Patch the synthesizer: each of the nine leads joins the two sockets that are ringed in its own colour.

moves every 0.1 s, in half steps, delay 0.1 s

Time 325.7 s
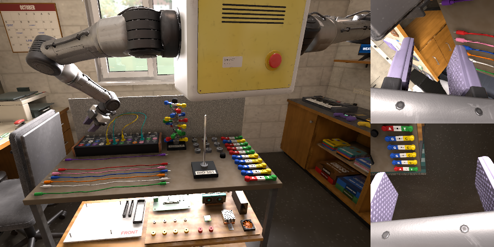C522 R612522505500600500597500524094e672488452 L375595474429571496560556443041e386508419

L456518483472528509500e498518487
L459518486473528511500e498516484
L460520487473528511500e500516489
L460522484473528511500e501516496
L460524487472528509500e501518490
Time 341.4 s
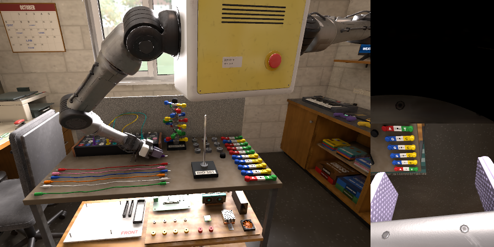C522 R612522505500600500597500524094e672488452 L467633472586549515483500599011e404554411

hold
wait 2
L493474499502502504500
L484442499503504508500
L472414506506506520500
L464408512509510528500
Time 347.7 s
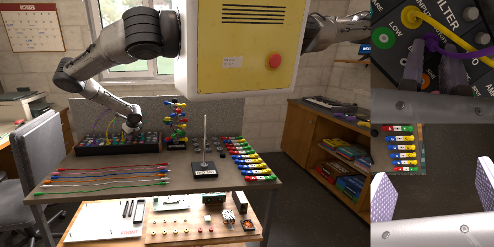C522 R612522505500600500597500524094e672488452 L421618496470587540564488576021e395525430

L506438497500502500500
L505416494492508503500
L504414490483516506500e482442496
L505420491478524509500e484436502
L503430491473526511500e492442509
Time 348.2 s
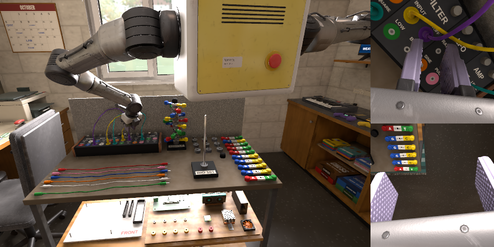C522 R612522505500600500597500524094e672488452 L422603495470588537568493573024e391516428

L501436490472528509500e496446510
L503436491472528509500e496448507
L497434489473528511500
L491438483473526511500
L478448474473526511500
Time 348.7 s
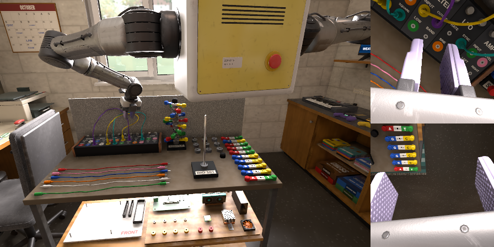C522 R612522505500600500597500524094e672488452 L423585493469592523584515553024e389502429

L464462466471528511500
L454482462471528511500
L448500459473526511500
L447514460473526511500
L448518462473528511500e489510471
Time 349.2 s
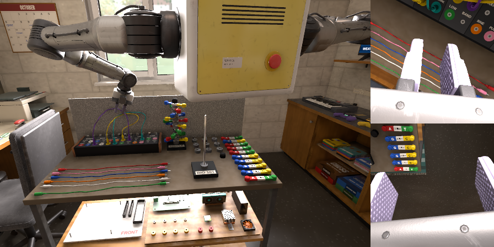C522 R612522505500600500597500524094e672488452 L413578484464593509591533525024e386496423

L449518463473528511500
L449518463473526511500
L448520462473526511500e494516478
L448518465473528511500e492518473
L449520463473528511500
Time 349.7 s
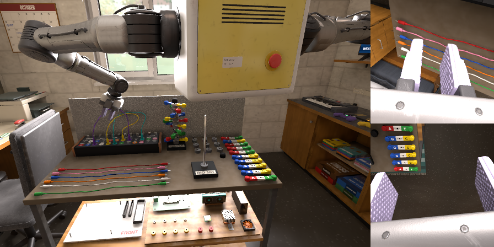C522 R612522505500600500597500524094e672488452 L400582475456590497590544494024e384498417

L450518466473526511500
L448518465473526511500e495516479
L448518465472528509500
L451520465472528509500
L451518467473528511500e497516480
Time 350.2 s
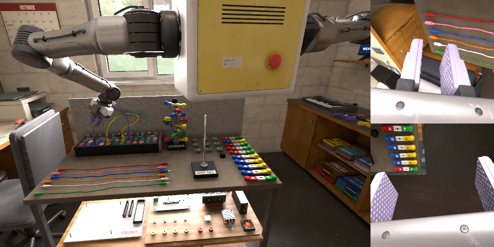C522 R612522505500600500597500524094e672488452 L386587465446583488580546461024e382502411

L451518467473526511500e497518477
L450518466473526511500e497516477
L450518469475528509500e498516482
L451520467473528511500e498514482
L452522469473528511500e500514489
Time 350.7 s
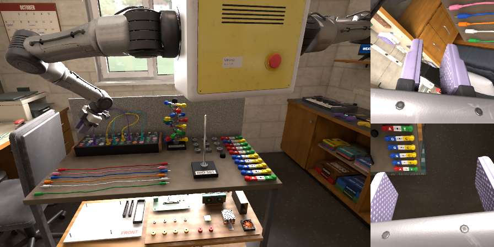C522 R612522505500600500597500524094e672488452 L373592457435574484562540433024e381505406

L454526470473528511500e500520483
L457530473475526509500
L460534473475526509500
L464538477473528511500e504524501
L467544480473528511500e506528503
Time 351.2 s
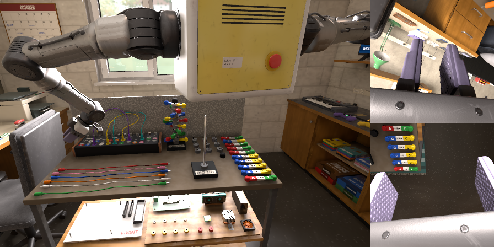C522 R612522505500600500597500524094e672488452 L361599450425564485540526412024e381510403

L471548481473528511500
L474550484473528511500e510534512
L478556488475526509500e515544514
L481562488478524509500
L486562492486516506500
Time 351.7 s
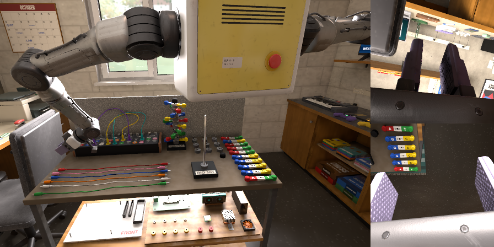C522 R612522505500600500597500524094e672488452 L353612445416553490515506401024e384519406

L490554493493508502500
L496532496
L499512499
hold
hold
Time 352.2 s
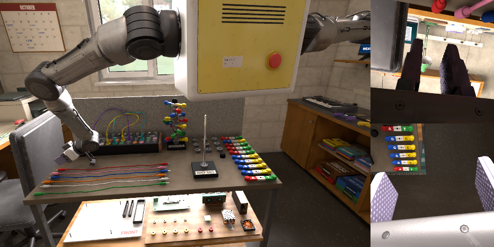C522 R612522505500600500597500524094e672488452 L351623444414550493507500400024e387527410

L501524501
L500548503
L501556501
L501542501
L500522500
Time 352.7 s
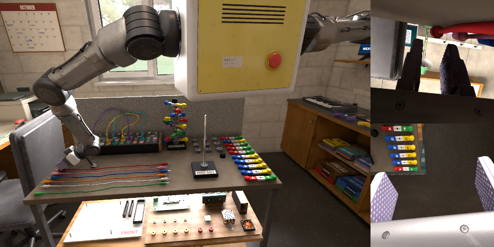C522 R612522505500600500597500524094e672488452 L351630444414550493508500400024e391533413

L500508500
L500504500500502500476
hold
hold
hold
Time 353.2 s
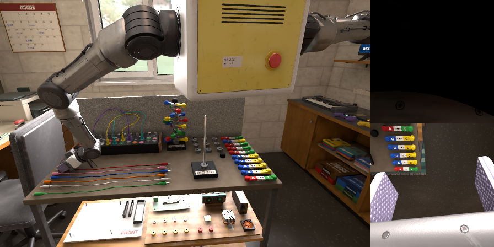C522 R612522505500600500597500524094e672488452 L351633444413550494507500400024e392535414

hold
hold
hold
hold
L507476498503496497500
L514448502507492493500
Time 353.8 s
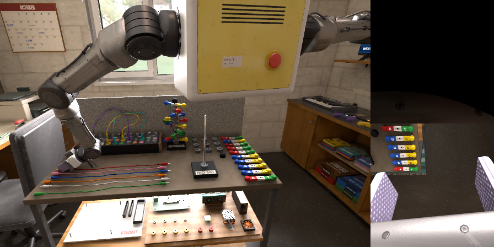C522 R612522505500600500597500524094e672488452 L351633445414550494507500400010e392535414

L510436510517484488500
L506442514524478484500e472444474
L508452515526476481500
L508456518525476479500
L506458520525476479500
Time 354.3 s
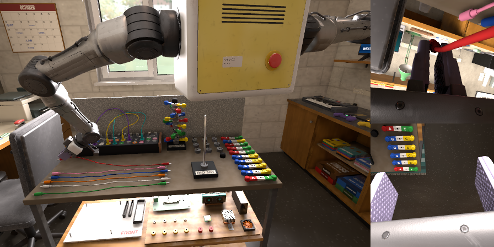C522 R612522505500600500597500524094e672488452 L354619447422562490524515404010e385523407

L505458524526476478500
L505462524526476481500
L504464525526476481500
L502466527525476479500
L502466530526476478500
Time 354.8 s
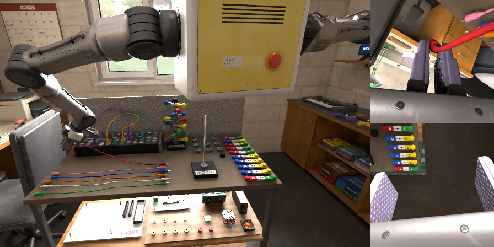C522 R612522505500600500597500524094e672488452 L356607454439579491550530419010e382514399

L502468530526476481500
L504470531526476481500
L502470530525476479500
L501472531525476479500
L501474531526476481500
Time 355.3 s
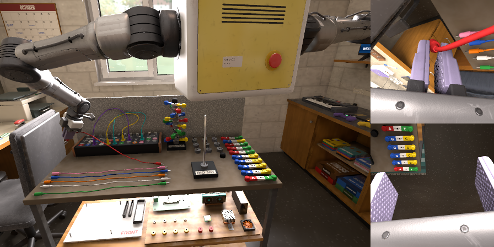C522 R612522505500600500597500524094e672488452 L356600461455589498570535438010e381510397

L502476532526476481500
L502476532528476479500
L500476533528476479500
L500476533525476479500
L502480532525476479500
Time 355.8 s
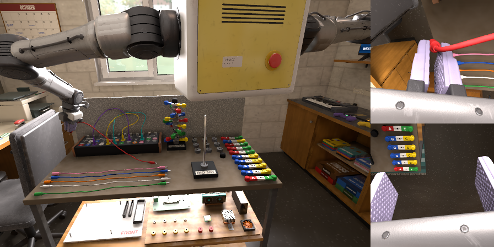C522 R612522505500600500597500524094e672488452 L357593470472595513589531465010e380508394

L504484534526476481500
L504490534526476481500
L504500534526476481500
L502512532526476478500
L502526524526476478500
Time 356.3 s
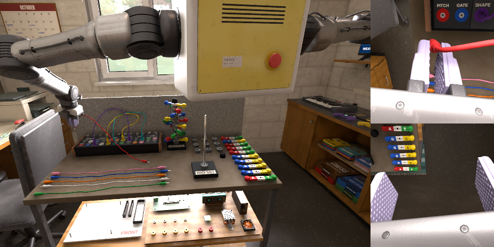C522 R612522505500600500597500524094e672488452 L358592478483594529597520489010e380509394

L499534516526476481500
L499544507526476481500e503516503
L499550501525478482500
L499564499518484487500
L500574497510490493500
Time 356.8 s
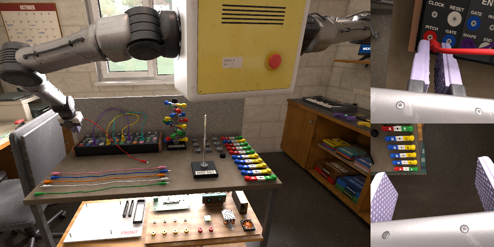C522 R612522505500600500597500524094e672488452 L357602481492588547599503513010e381513396

L500566500
L500546500
L497524500500500500500
L499510499
hold
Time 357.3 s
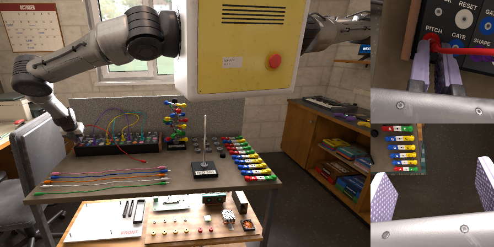C522 R612522505500600500597500524094e672488452 L357615481492587549599500516010e384522400

hold
L501502501
L501506501
L500510500
L500512500
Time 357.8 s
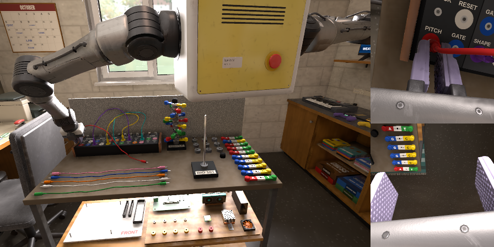C522 R612522505500600500597500524094e672488452 L358616481493587549599500515010e384522400

L500512500
L500512500
L501516499
L504520498497500500500
L507522496496500499500
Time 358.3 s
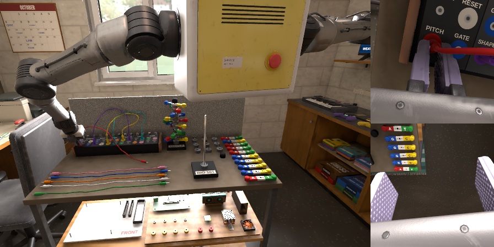C522 R612522505500600500597500524094e672488452 L357618481493587549599500515010e385525401

L508526494494502497500
L510530493
L510528493493500499500
L510526493
hold
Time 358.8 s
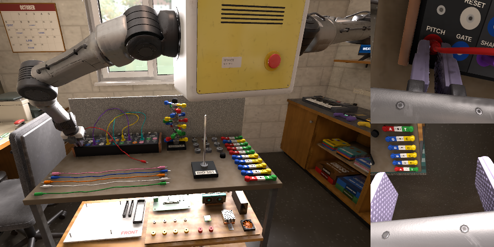C522 R611522505500600500597500524094e672488452 L357620481493587549599500515010e385526402

hold
L507514496497500500500
L504504498500500500500
L503500500
L501496501499500499511
hold
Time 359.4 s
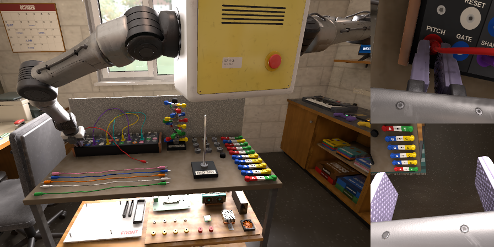C522 R612522505500600500597500524094e672488452 L357620481492587549599500516010e385526402

hold
hold
hold
hold
hold
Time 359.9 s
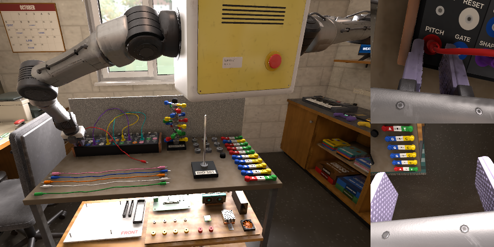C522 R612522505500600500597500524094e672488452 L357619481492587549599500516021e385526402

hold
L500468494500500500506e488468489
L503434489499500499500
L501408484493494493500
L507404484484488485500
